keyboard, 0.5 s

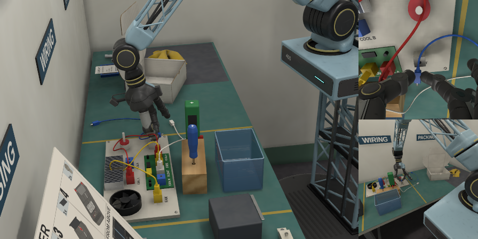R -119 819 1385, 24 97 -2, 7 0 100, 8, tips 0 -18 175, 30 95 176, 0 13 177, -30 103 174. Base. Camera 893, -2 49 87, 100 5 0

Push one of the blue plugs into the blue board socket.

> d1 f11 x8
